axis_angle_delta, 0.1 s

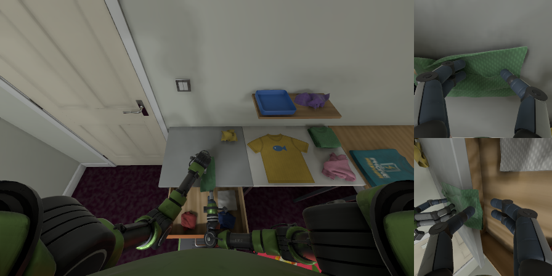R 306 -24 793, 77 3 -63, -63 -1 -77, 28, tips 0 -23 145, 12 22 147, -12 22 147. L 488 18 818, -1 1 -100, 100 -9 -1, 62, tips 0 40 145, 12 -39 147, -12 -38 146. Base. Head 0 55. Camera 104 -1 1700, 57 0 -82, 0 -100 0

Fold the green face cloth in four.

right position: 1.2 1.4 0.3; rotation: -0.41 -0.81 -0.42 2.4; gripper: 2.8; thumb: 0.0 0.0 0.0; index: 0.0 0.1 0.0; middle: 0.0 0.0 0.0
left position: 0.0 0.0 -0.1; rotation: 0.37 -0.92 -0.16 0.3; gripper: 6.2; thumb: 0.0 0.0 0.0; index: 0.0 0.0 0.0; middle: 0.0 0.0 0.1
base: 0.0 0.0 0.0
